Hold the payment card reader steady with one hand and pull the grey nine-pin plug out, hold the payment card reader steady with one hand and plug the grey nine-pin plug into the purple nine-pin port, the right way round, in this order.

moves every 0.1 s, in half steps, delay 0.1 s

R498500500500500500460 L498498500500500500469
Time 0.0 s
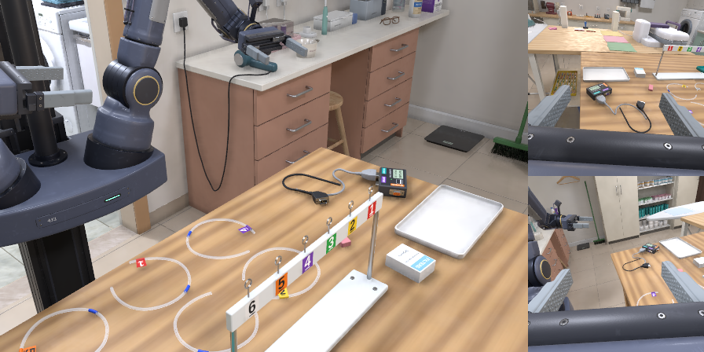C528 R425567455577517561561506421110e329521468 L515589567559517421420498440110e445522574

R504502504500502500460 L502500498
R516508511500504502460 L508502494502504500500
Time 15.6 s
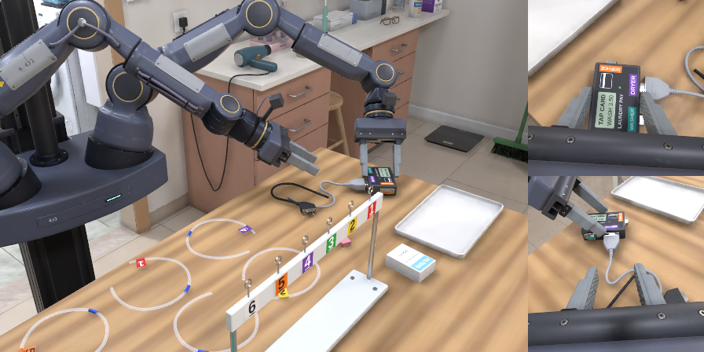C528 R526631507585553500500500400049e411555515 L566643512495577436400500507059e498564562

R399468470 L518498495500514500500
R401466470498500502504 L516498497498514498500
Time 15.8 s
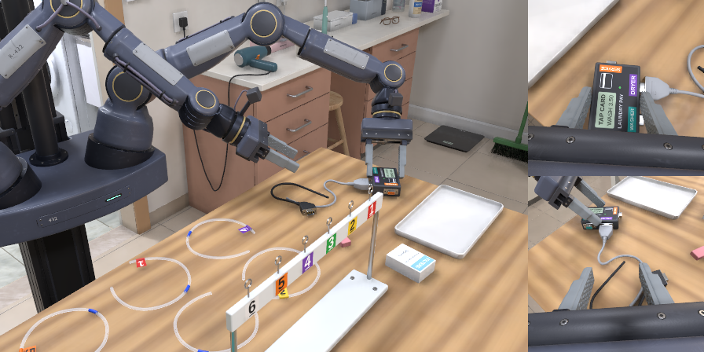C528 R514627503585552500500500400055e404548519 L568643512491577437401500513059e501569560

R399466470 L512498497500512498500
R399466470500500500503 L510498496500508500512
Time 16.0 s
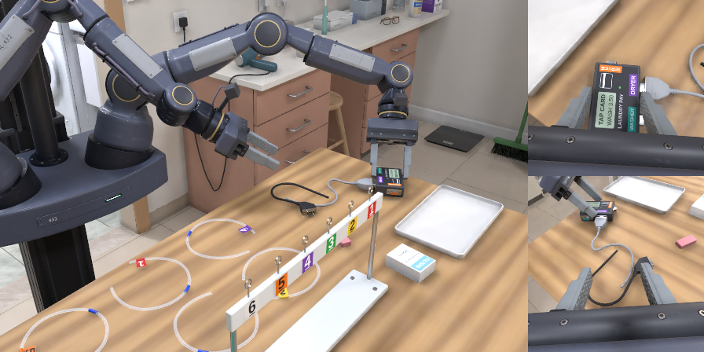C528 R504623500585552500500500400059e397542521 L570643511488577437402500519059e503574558

R403468472500500500500 L504498498
R409470474500500500504
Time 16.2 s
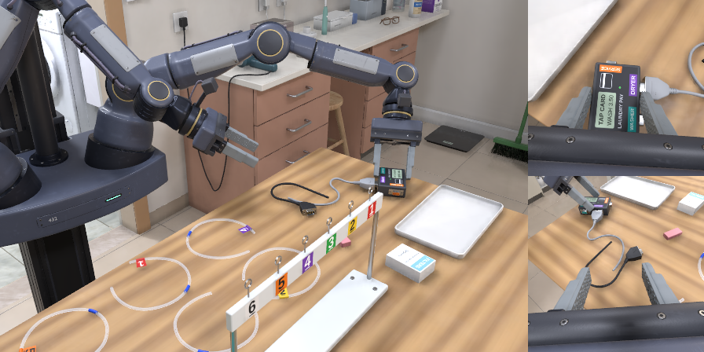C528 R493620496585552500500500400062e390536521 L572643511486577438402500522059e504579557

R423474477e445460474
R437480483498498502504
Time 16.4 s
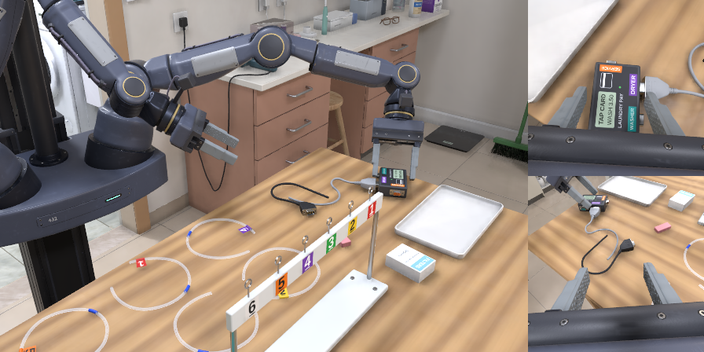C528 R483616493585552500500500400066e383531520 L572643511486577438403500522071e504580556

R453486488
R470490493
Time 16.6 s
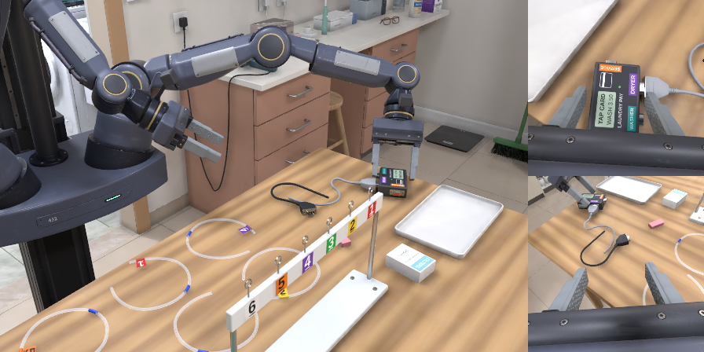C528 R476614491585553500500500400070e377527516 L572643511486577438403500522071e504580556

R484494497
hold
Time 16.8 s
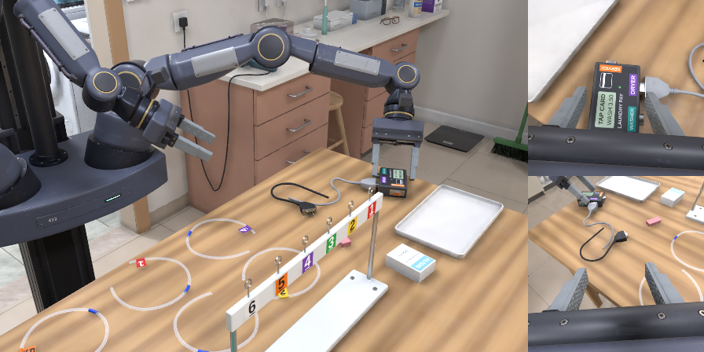C528 R473613490585553500501500400070e374526515 L572643511486577438402500522071e504580556

hold
hold
hold
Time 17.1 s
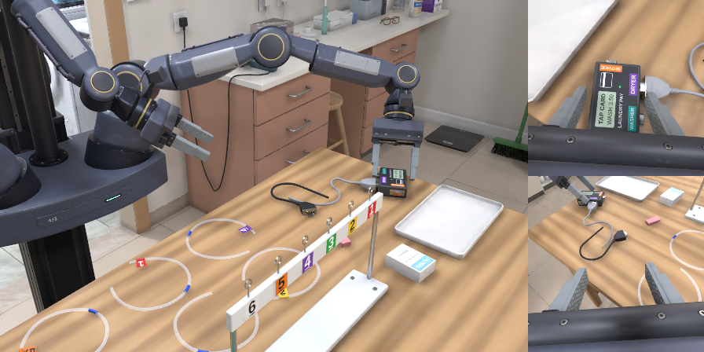C528 R473613490585553500501500400070e374526515 L572643511486577438402500522071e504580557

L498484502502498500500
L496470502502494500500
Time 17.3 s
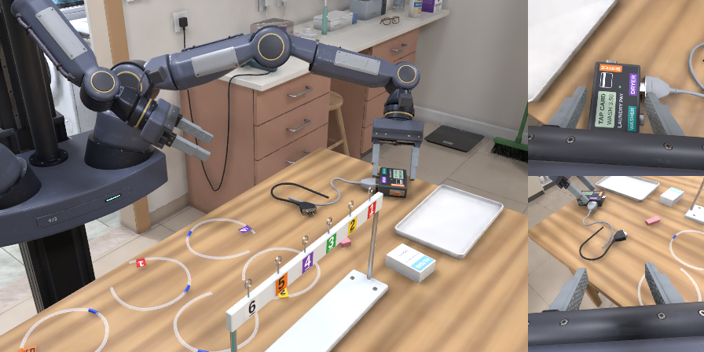C528 R473613490585553500501500400070e374526515 L572643511486577438402500522071e504580557

L488454501504490500500
R496498500 L476444497506486500497
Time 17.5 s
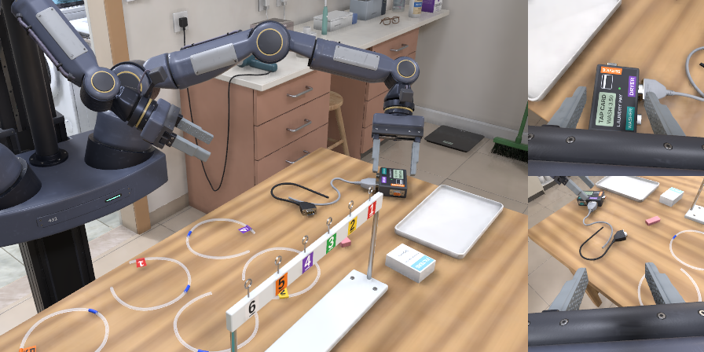C528 R473613490585553500501500400070e374526515 L572639511488577438402500519071e503577557

L451454488508484500500
L429474479510482500500
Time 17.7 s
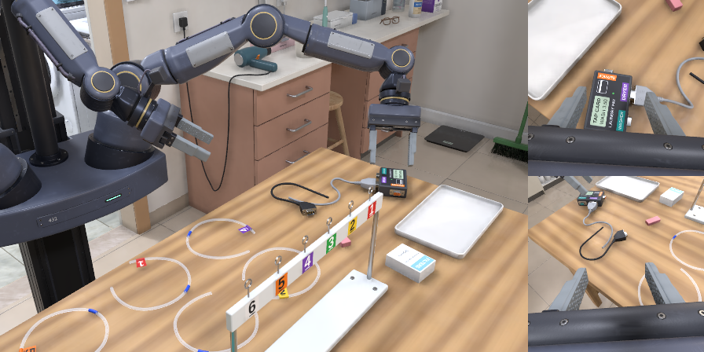C528 R473613490585553500501500400070e374526515 L569633510491579439401499513070e500568558

L413486474510480500497
L403492470512478501493
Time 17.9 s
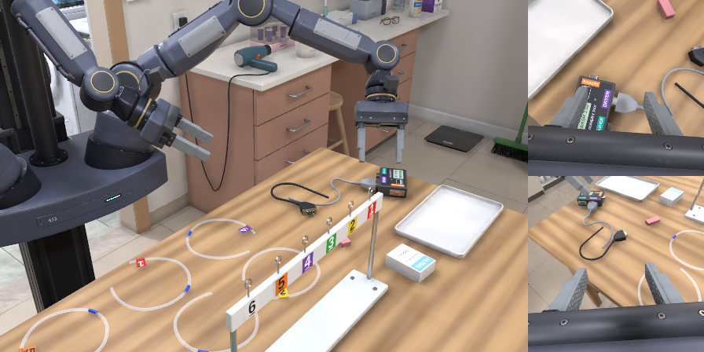C528 R473613490585553500501500400070e374526515 L561631508496581442400499506065e494556558

L399496468512476501500
L396496466512476501496
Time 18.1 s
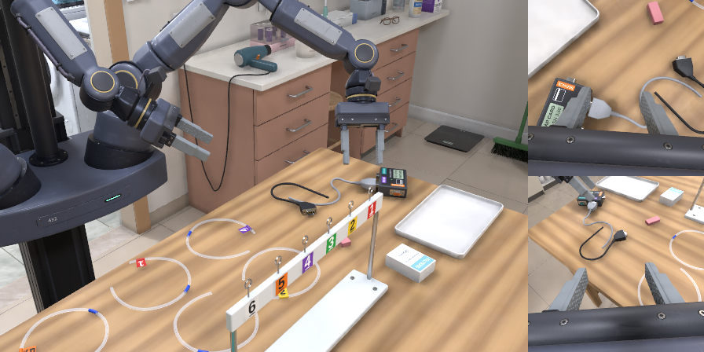C528 R473613490585553500501500400070e374526515 L550631504501584445400499497061e486546558

L396498466510478502500
L396500466510478502496
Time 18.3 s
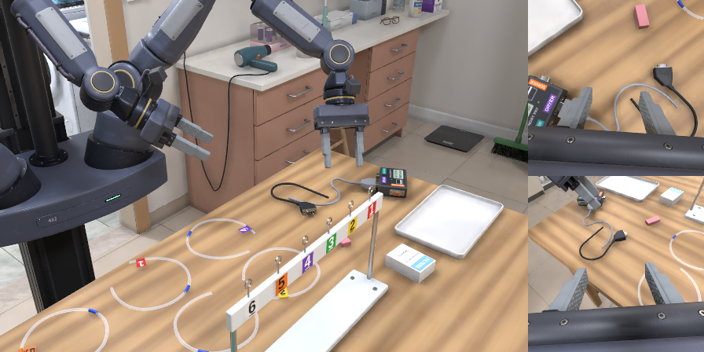C528 R473613490585553500501500400070e374526515 L540630500505586449401499488057e479538558

L407504470510480502500
L425508473510482502500
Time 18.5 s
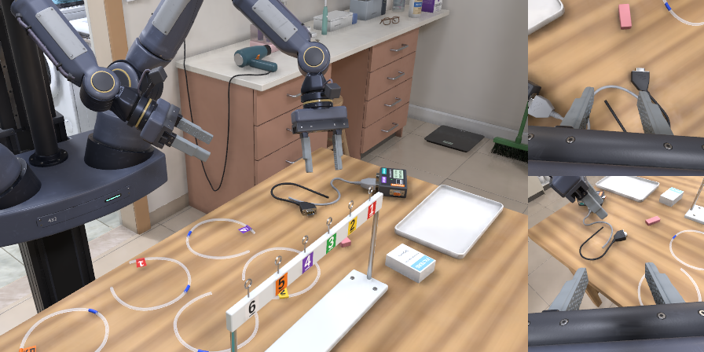C528 R473613490585553500501500400070e374526515 L529631497509588453402499480053e472532557

L447514480508486500500
L469518485504492500500e498498492
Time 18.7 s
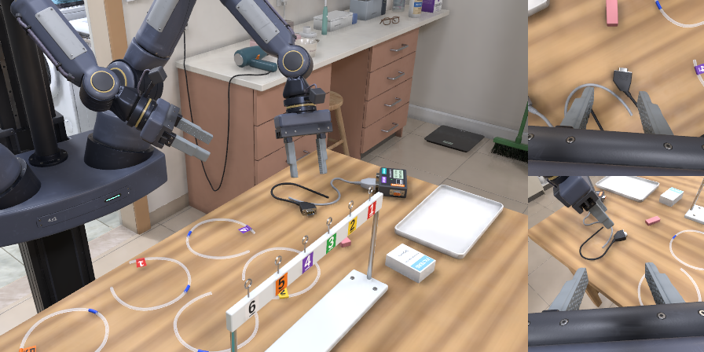C528 R473613490585553500501500400070e374526515 L522632494512589457404500473053e467529556

L486514493502496500500
hold
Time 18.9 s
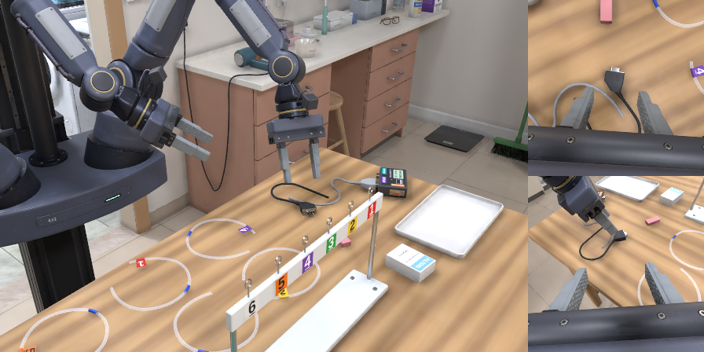C528 R473613490585553500501500400070e374526515 L520634493513590458404500471053e466529555

hold
hold
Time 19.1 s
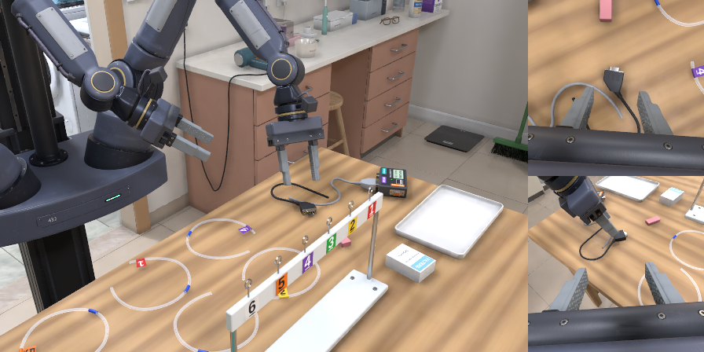C528 R473613490585553500501500400070e374526515 L519635493513590458404500471053e467529554

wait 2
L498500500
hold
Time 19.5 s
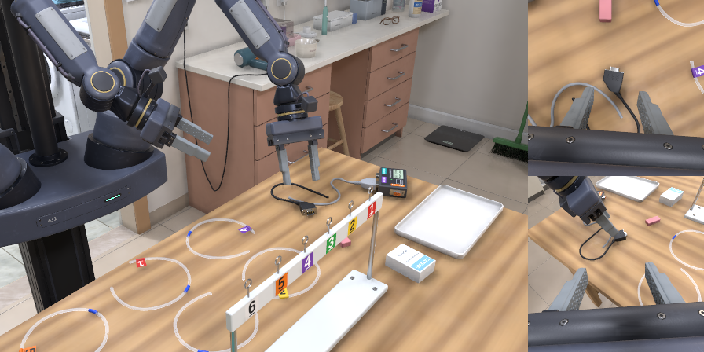C528 R473613490585553500501500400070e374526515 L519635493513590458404500471053e467529554

L500500500
hold
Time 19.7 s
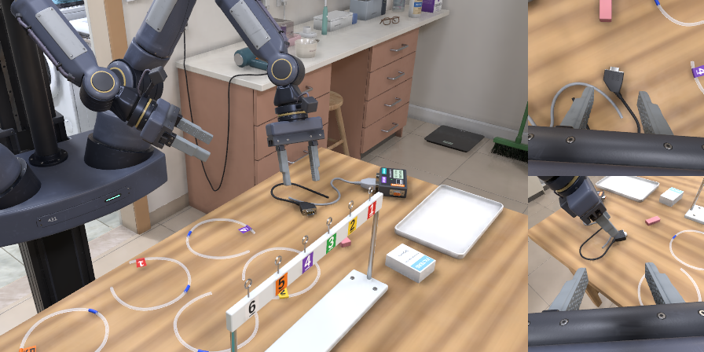C528 R473613490585553500501500400070e374526515 L519635493513590458404500471053e467529554

hold
L496498498500500500495
L498504496500498500500
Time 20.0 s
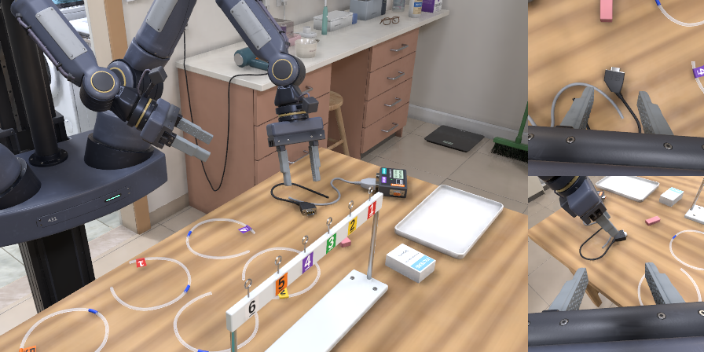C528 R473613490585553500501500400070e374526515 L520635493513590458404500471053e467529554

L502514492500498500492
L505524484500498500500
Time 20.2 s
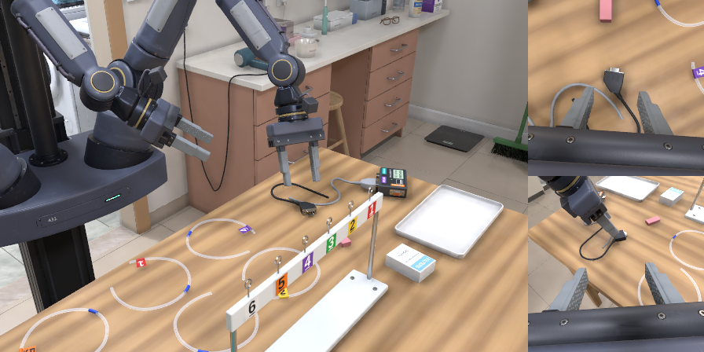C528 R473613490585553500501500400070e374526515 L520636492513590458405500470053e467529554

L505532480500498500500
L503536480500498500500
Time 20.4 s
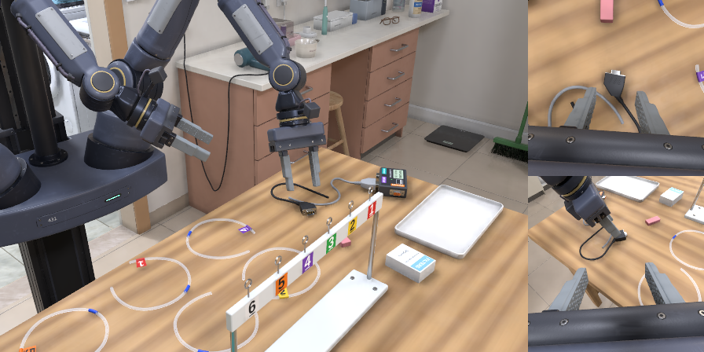C528 R473613490585553500501500400070e374526515 L521638491513590458405500469045e470531552

L505534482500498500500
L503528486
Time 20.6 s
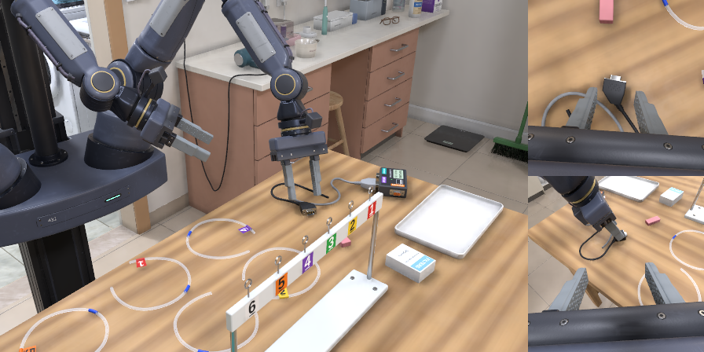C528 R473613490585553500501500400070e374526515 L521642488513590459405500469045e472533549

L502518490
L498508496
